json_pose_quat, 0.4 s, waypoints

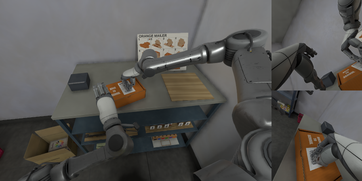R 635 -154 928, 1 1 -100, 52 85 1, 0, tips 18 47 132, 25 53 134, 5 49 132, -11 55 131. L 524 -10 1009, 88 12 -47, -46 -6 -88, 104, tips 9 10 133, 25 -112 135, 6 -113 136, -12 -113 131. Base. Head -19 44. Camera 130 -28 1404, 69 -23 -69, -32 -95 0
{"right": {"position": [0.635, -0.154, 0.928], "rotation": [0.003, 0.271, 0.963, 0.005], "gripper": 0.000, "thumb": [0.018, 0.047, 0.132], "index": [0.025, 0.053, 0.134], "middle": [0.005, 0.049, 0.132], "ring": [-0.011, 0.055, 0.131]}, "left": {"position": [0.524, -0.010, 1.009], "rotation": [0.391, -0.646, 0.563, -0.337], "gripper": 0.104, "thumb": [0.009, 0.010, 0.133], "index": [0.025, -0.112, 0.135], "middle": [0.006, -0.113, 0.136], "ring": [-0.012, -0.113, 0.131]}, "base": [0.000, 0.000, 0.000], "head": [-0.330, 0.759]}

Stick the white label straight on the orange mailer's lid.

{"right": {"position": [0.636, -0.155, 0.917], "rotation": [0.000, 0.271, 0.963, 0.001], "thumb": [0.022, 0.075, 0.119], "index": [0.021, 0.037, 0.127], "middle": [0.005, 0.045, 0.130]}, "left": {"position": [0.525, -0.010, 1.009], "rotation": [0.390, -0.646, 0.563, -0.337]}, "head": [-0.328, 0.759]}
